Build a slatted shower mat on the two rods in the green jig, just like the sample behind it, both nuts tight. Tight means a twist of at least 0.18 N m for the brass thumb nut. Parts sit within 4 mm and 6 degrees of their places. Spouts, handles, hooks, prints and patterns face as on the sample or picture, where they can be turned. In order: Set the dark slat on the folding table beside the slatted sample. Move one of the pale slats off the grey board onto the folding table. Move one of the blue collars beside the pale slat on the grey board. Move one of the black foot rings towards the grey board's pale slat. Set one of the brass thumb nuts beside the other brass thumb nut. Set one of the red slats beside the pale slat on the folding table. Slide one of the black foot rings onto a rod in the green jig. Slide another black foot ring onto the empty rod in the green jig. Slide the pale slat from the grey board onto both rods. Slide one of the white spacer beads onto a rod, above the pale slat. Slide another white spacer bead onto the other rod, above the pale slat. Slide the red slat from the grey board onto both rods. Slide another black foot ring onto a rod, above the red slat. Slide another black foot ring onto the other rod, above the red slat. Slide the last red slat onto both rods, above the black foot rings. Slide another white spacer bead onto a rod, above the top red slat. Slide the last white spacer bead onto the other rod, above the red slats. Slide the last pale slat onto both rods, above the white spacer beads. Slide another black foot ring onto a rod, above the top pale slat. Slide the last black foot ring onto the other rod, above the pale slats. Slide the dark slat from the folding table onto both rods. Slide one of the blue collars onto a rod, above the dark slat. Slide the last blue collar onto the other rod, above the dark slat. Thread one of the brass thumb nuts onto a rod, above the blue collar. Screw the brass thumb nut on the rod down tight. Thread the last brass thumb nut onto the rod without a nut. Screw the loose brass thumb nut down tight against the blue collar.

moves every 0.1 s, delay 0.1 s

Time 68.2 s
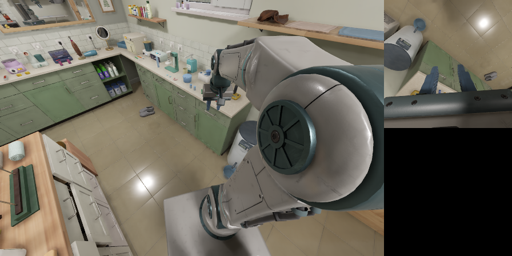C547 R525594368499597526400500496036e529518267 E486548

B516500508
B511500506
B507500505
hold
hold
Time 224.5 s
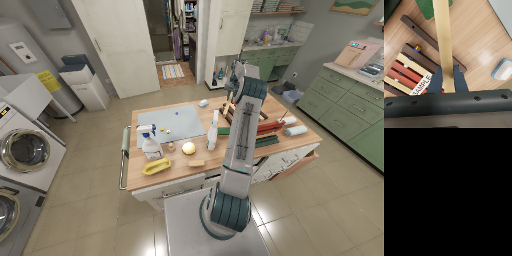C547 R569630436500600500409500541019e551562351 E486548

R537468485500518500500
R537476481500519500500
R536485475500519500500
R535491470500519500500
R534491464499518500500
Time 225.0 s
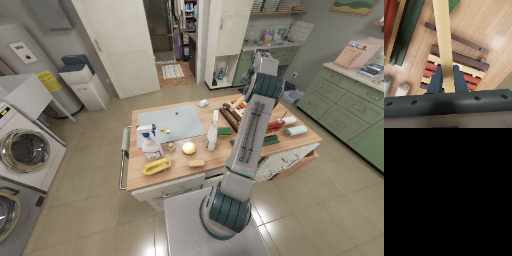C547 R589617426500600501428500570019e558556344 E486548

R532488459499517500500
R530484455500516500500
R527482453500515500500
R526480453499515500500
R524481454499515500500
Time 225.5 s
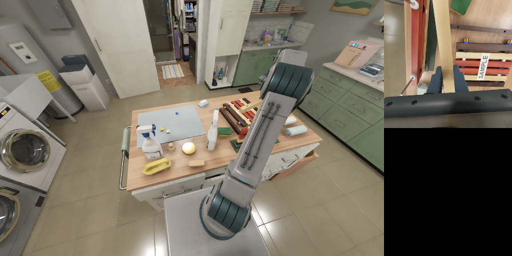C547 R604610406500600501450499587019e561542329 E486548

R523483456500515500500
R520488460500513500500
R514498472499509500500
R507508487499505500500
R502508496
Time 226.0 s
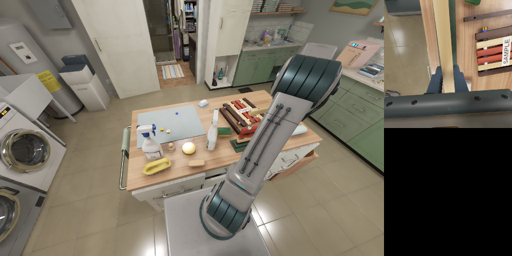C547 R615604384500600500473500596019e560534317 E486548

hold
hold
hold
R500500501
R500502501499500500500
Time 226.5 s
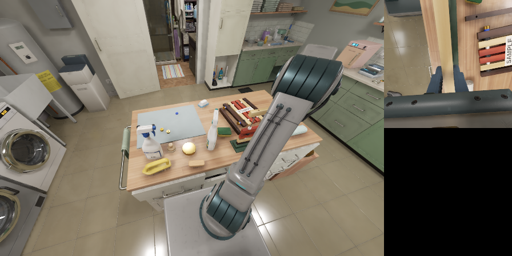C547 R615606383501600500474500597019e560533316 E486548

R500503501498500500500
R500505500
R499505500e502499498
R499504500500500498500e500498498
R499504500499500496500e497498499
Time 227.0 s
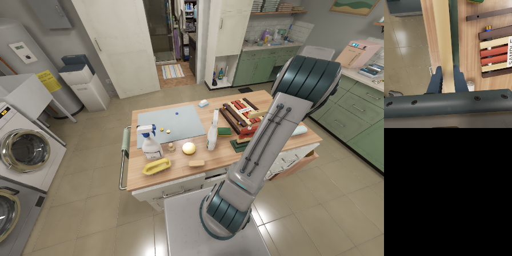C547 R615609383501600498474502597019e560534317 E486548

R498504501
R499504500
R500505500
R500506500
R499505500
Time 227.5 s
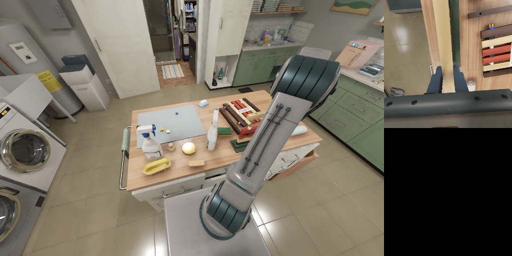C547 R615611384505600497474504597019e560534317 E486548

hold
hold
hold
R500510500502500502500
R501522499503500504500
